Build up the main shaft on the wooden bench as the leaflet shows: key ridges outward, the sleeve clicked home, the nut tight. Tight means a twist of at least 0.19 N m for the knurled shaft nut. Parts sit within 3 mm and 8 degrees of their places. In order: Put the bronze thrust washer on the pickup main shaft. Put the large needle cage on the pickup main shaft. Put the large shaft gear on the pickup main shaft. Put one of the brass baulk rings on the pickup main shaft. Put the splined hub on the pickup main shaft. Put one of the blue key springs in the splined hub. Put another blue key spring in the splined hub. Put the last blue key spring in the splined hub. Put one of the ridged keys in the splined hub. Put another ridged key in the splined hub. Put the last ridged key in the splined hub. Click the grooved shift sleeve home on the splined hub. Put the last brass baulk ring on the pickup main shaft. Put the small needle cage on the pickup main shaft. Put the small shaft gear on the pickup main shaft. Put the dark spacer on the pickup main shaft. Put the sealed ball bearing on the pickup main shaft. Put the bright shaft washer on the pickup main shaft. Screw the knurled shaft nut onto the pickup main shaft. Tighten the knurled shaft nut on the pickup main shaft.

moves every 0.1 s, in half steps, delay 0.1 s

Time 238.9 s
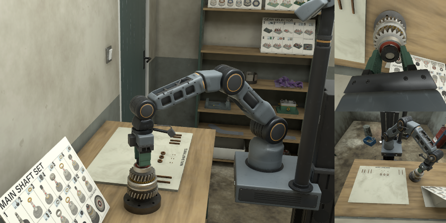C519 R482654556500600500543500410047e557589592

R500500500501378502500
R500498500501376502500
R500498500500376500500
R500500500500378500500
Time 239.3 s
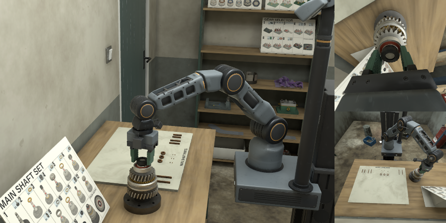C519 R482654556500600500597500477047e557589593

R500502500500376500500
R500500500500376500500
R500500500500378500500
R500500500501378502500
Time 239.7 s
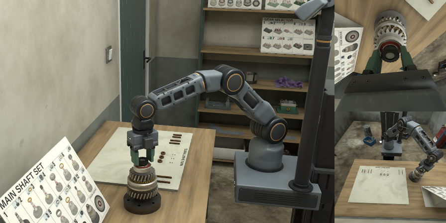C519 R482654556500600500580500561047e557589593

R500500500501376502500
R500498500500388500500
R500500500500414500500
R501500502500446500460
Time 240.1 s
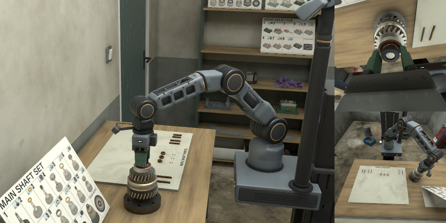C519 R482654556500600500506500600047e557589592

R501500502500476500460
R500500500500494500460
R500500500500500500460
hold
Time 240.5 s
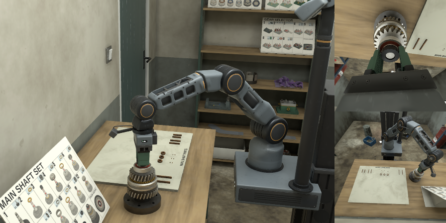C519 R483654556500600500482500598040e557589593

hold
R500500500500514500500
R500500500500536500500
R500500500500568500500
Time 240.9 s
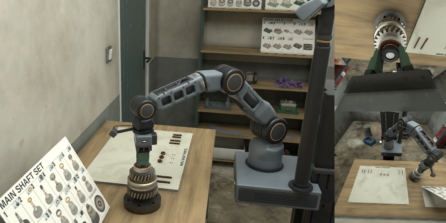C519 R483654556500600500488500599040e557589593

R500500500500598500500
R498500501500616500500
R498500501500622500500
R500500500500624500500
